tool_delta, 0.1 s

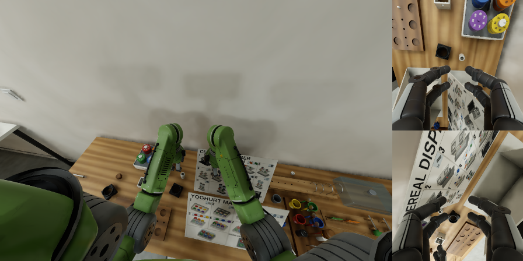R 86 615 275, 0 100 0, 33 0 -94, 41, tips 18 -28 147, 18 28 147, -18 28 147, -18 -28 147. L -96 641 306, 0 100 0, 14 0 99, 27, tips 18 22 147, 18 -22 146, -18 -22 146, -18 22 146. Base. Camera 883, 0 77 64, 100 0 0

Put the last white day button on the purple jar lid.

R500500500500500500500t500500500m500500500 L500500500500500500501t500499500i500499500m500501500r500500500 B501448500
